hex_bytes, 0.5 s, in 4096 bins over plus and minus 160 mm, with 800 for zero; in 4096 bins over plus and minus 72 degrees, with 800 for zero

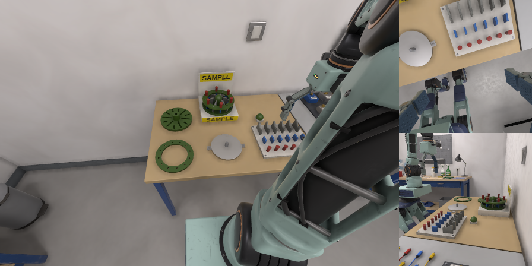R 356 365 379, 0 100 0, 100 0 6, 138. Base. Camera 1462, 0 76 65, 100 0 0

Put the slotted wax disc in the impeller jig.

8008008008008008000008C67D0835
